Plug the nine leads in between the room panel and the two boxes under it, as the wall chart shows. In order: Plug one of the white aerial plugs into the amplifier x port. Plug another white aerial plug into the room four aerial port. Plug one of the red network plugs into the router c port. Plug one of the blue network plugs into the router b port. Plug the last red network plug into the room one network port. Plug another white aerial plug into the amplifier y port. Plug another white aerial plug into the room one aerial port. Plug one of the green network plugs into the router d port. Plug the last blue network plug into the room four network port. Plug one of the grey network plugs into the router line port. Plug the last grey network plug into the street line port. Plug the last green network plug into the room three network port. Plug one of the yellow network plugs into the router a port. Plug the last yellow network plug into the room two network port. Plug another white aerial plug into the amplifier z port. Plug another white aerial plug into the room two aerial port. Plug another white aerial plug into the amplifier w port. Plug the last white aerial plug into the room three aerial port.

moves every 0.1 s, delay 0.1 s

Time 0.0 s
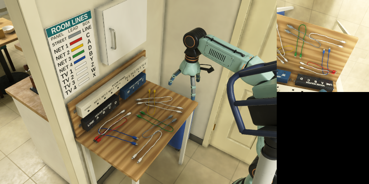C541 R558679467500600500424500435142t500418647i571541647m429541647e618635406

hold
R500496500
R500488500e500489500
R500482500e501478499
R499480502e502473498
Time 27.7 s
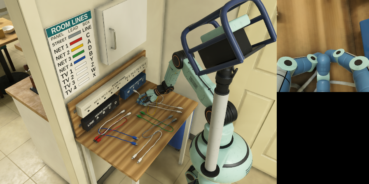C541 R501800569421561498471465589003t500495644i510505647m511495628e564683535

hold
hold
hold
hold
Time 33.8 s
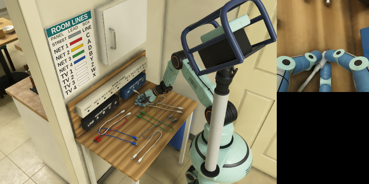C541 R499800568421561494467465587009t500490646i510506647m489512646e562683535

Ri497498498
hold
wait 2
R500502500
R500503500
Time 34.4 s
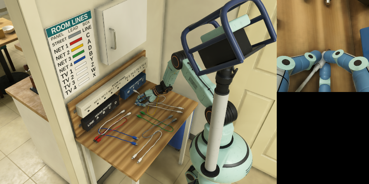C541 R499800568421560494467464587008t500489647i509505646m489511646e562683535

hold
R500502500i500500501
R500499500
R500496500
R500493500
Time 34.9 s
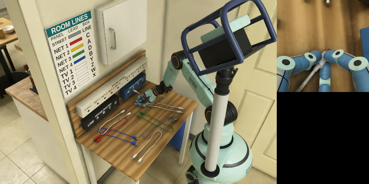C541 R499799568421561494467465587009t500489647i509505647m489511646e563683535

R500490500i499500499
R499488500
R499488500
R500493500
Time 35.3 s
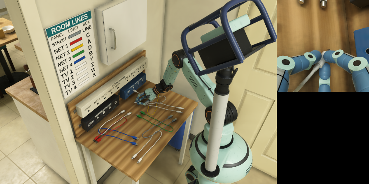C541 R499795568421560495467465588009t500489647i508505647m488510646e563680534

hold
hold
hold
R500491501
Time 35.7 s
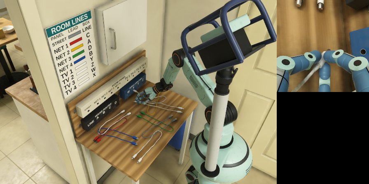C541 R499794568421561494467465587009t500489647i509505647m488510646e563678533

R501481502500502500500
R504473505501504500500
R508467509501507500500
R513465517500511500500
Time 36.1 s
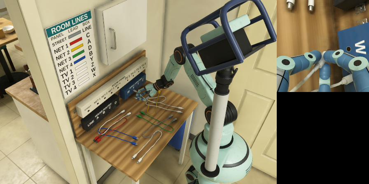C541 R500785569420560499471464588009t500489647i509505647m488510646e565672531

R518464524500514499500
R522466529501516499500
R523469531502517499500
R523471532501517499500
